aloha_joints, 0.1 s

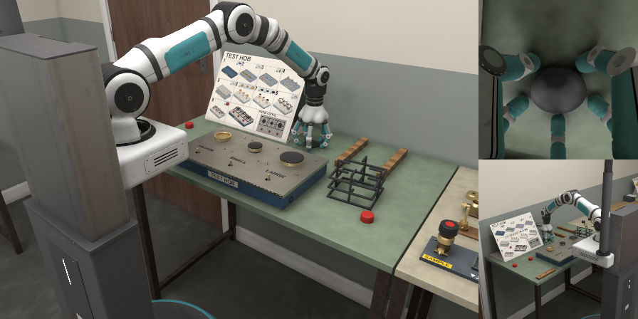R joints 12 65 61 0 54 112, 734 -142 15, 0 0 -100, -56 -83 0, 69, tips 0 -42 147, 40 -13 147, 25 35 147, -25 34 147, -41 -13 146. Torso joints 695. Base. Camera -418 -760 632, 68 57 -47, 63 -77 -3
[0.210, 1.137, 1.063, 0.003, 0.938, 1.951, 0.44, 0.000, -0.042, 0.147, 0.040, -0.013, 0.147, 0.025, 0.035, 0.147, -0.025, 0.034, 0.147, -0.041, -0.013, 0.146, 0.695, 0.000, 0.000, 0.000]

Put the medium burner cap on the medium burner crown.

[0.210, 1.140, 1.061, 0.003, 0.937, 1.950, 0.43, 0.000, -0.041, 0.147, 0.040, -0.013, 0.147, 0.025, 0.035, 0.147, -0.024, 0.034, 0.147, -0.041, -0.013, 0.146, 0.695, 0.000, 0.000, 0.000]
